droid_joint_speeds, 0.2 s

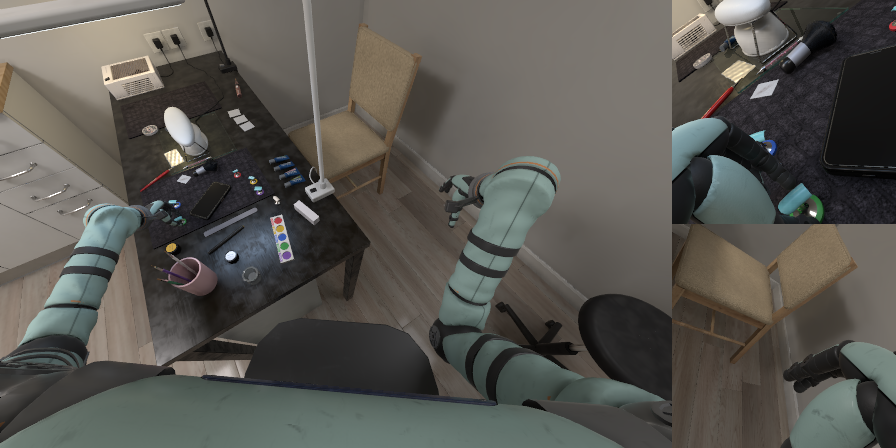R joints 25 -4 11 129 50 -140 48, 446 -230 190, 0 0 -100, 100 0 0, 81, tips 13 -10 103, 18 89 104, 3 90 105. L joints 5 45 10 81 61 -58 38, 462 537 23, 13 -22 -97, -87 -50 0, 15, tips 13 -19 105, 13 -57 106, 5 -36 60. Torso joints 260. Base. Head 4 53. Camera 120 7 621, 51 4 -86, 7 -100 -1

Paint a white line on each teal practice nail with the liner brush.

[0.00, 0.00, 0.00, 0.00, 0.00, 0.00, 0.00, 0.00, 0.000, 0.000, 0.000, 0.000, 0.000, 0.000, 0.000, 0.000, 0.000, 0.00, 0.00, 0.00, 0.00, 0.00, 0.00, 0.00, 0.83, 0.000, -0.017, 0.000, 0.003, 0.014, -0.002, 0.000, 0.000, 0.005, 0.000, 0.000, 0.000, 0.00, 0.00, 0.00]
